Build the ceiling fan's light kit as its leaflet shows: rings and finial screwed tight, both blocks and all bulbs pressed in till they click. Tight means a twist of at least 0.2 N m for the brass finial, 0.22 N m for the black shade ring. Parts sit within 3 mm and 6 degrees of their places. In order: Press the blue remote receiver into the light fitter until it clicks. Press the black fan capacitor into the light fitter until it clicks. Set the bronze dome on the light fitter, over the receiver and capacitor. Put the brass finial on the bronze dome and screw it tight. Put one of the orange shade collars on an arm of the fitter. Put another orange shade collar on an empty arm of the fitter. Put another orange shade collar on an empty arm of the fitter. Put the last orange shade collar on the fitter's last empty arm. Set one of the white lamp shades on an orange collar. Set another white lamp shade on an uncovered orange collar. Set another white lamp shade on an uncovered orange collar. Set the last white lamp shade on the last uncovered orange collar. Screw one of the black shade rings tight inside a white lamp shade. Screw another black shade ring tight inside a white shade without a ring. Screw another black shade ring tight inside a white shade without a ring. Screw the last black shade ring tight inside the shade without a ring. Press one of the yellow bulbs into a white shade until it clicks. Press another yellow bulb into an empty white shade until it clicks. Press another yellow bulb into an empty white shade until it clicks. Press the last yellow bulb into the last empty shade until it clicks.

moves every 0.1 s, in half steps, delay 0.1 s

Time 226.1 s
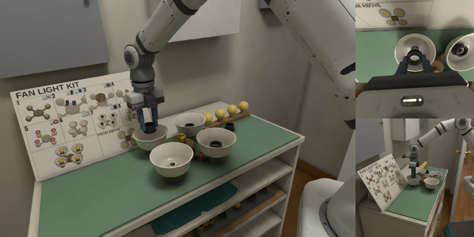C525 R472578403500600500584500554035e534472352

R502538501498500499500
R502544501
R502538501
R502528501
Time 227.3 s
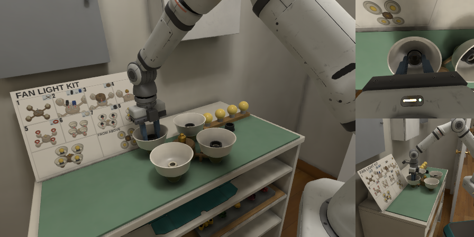C525 R472590403500600500584500554035e530477356

R500504500499608497500
R500504500501610498500
R500504500501612498500
R502504501499612497500
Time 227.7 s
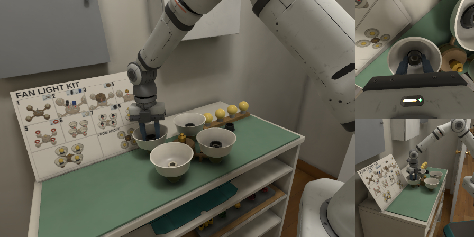C525 R472590403500600500599500484035e530477356

R502504501499610497500
R502504501499610497500
R502504501499612497500
R502504501498612499500
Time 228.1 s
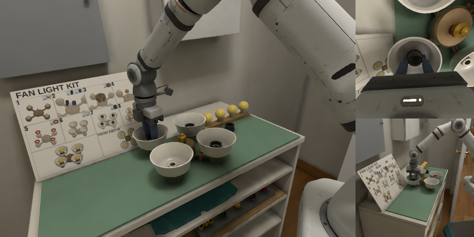C525 R472590403500600500556500417035e530477356

R502504501498610499500
R502504501498610499500
R502504501498612499500
R503504499498612499500
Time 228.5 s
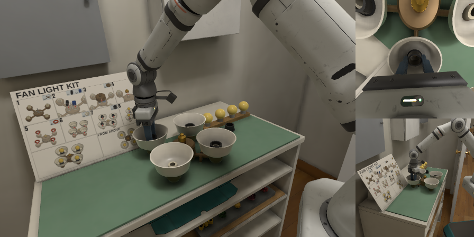C525 R472590403500600500478500403035e530477356

R503504499498612499500
R503504499498610499500
R503504499498610499500
R503504499498612499500
